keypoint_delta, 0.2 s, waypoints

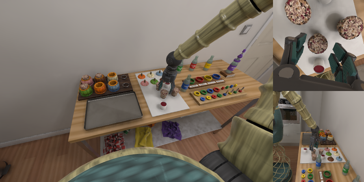R 210 521 540, -1 100 0, 86 1 -52, 67. Base. Head -16 45. Camera 620, 0 71 70, 100 0 0

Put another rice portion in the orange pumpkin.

R499500501500501499500501499 B500500500
